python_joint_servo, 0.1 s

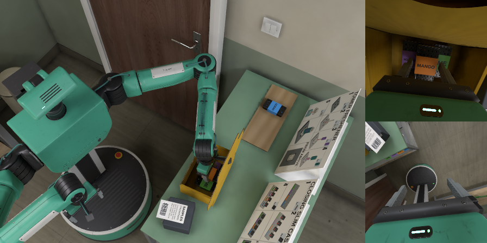R joints 120 44 -85 124 -58 99 -97, 396 -154 286, 0 0 -100, 0 -100 0, 110. L joints 96 59 -100 111 82 -80 69, 575 317 53, 17 4 -98, 29 -96 1, 69. Torso joints 577. Base. Camera 932 -167 1567, -36 34 -87, 73 69 -3
right.servo_j([2.092, 0.770, -1.484, 2.158, -1.005, 1.724, -1.692])
right.gripper.move(0.110)
left.servo_j([1.676, 1.034, -1.748, 1.939, 1.426, -1.393, 1.212])
left.gripper.move(0.069)
torso.move(0.577)
base.move(0.000, 0.000, 0.000)

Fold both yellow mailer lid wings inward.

right.servo_j([2.093, 0.769, -1.483, 2.159, -1.004, 1.724, -1.690])
left.servo_j([1.717, 1.084, -1.706, 1.956, 1.479, -1.422, 1.062])
left.gripper.move(0.065)
